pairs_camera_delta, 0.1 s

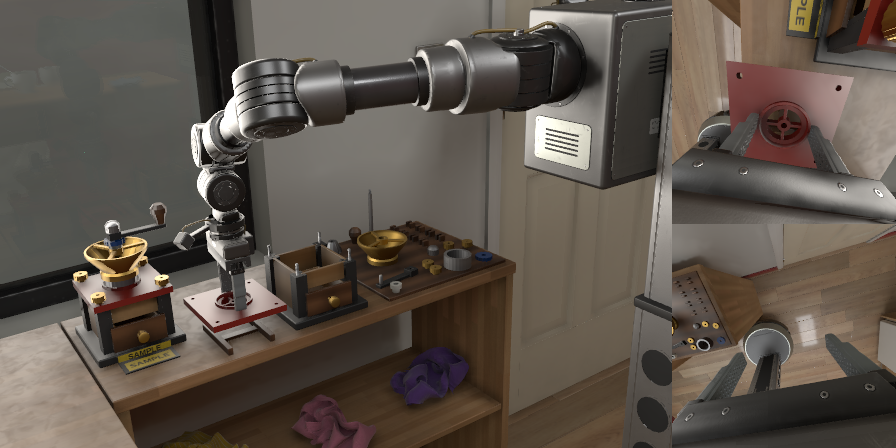R 544 -351 1756, 5 94 35, 85 -22 47, 110. L -189 131 1381, 6 94 35, -43 -29 85, 69. Base. Camera 674, -5 -94 -35

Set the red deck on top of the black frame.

R: position x=+2 y=+0 z=+0 rotation rx=+0.0 ry=+0.0 rz=+0.1 | L: position x=+3 y=-51 z=-15 grip=-10 | base forward=+0 left=+0 turn_left=+0.0
